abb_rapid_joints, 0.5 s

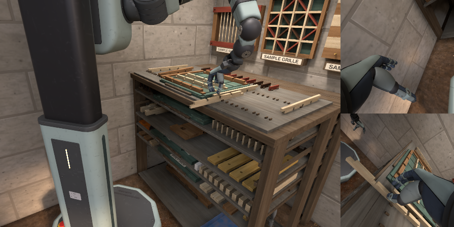R joints 132 47 -71 118 -67 -21 -112, 207 -438 894, 0 0 -100, 66 75 0, 21, tips 12 22 105, 20 55 105, 5 56 105, -8 34 56. L joints 24 1 9 54 35 66 43, 155 257 490, 7 3 -100, -90 -42 -8, 81, tips 13 10 103, 18 -89 104, 3 -89 105, -11 -90 102. Torso joints 767. Base. Camera -649 -465 1150, 89 22 -40, 25 -97 3
T_ROB_R: MoveAbsJ [131.7,46.5,-70.7,117.7,-66.9,-21.2,-112.1], vmax, fine, tool0;
T_ROB_R: g_MoveTo 20.9;
T_ROB_R: Set_thumb [12.5,22.1,104.5];
T_ROB_R: Set_index [19.9,55.4,105.1];
T_ROB_R: Set_middle [5.4,55.9,104.9];
T_ROB_R: Set_ring [-8.3,33.7,55.8];
T_ROB_L: MoveAbsJ [24.5,0.7,8.9,53.9,34.5,66.3,42.7], vmax, fine, tool0;
T_ROB_L: g_MoveTo 80.6;
T_ROB_L: Set_thumb [12.6,10.3,103.3];
T_ROB_L: Set_index [17.8,-89.0,104.3];
T_ROB_L: Set_middle [3.4,-89.5,105.3];
T_ROB_L: Set_ring [-10.6,-90.1,102.1];
Set_torso [767.4];
Set_base [0.0,0.0,0.0];

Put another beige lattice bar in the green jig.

T_ROB_R: MoveAbsJ [128.9,50.7,-65.9,114.8,-64.5,-20.0,-113.6], vmax, fine, tool0;
T_ROB_R: g_MoveTo 16.4;
T_ROB_R: Set_thumb [12.5,26.1,104.5];
T_ROB_R: Set_index [19.9,52.9,105.1];
T_ROB_R: Set_middle [5.4,53.4,104.9];
T_ROB_R: Set_ring [-8.3,34.4,55.4];
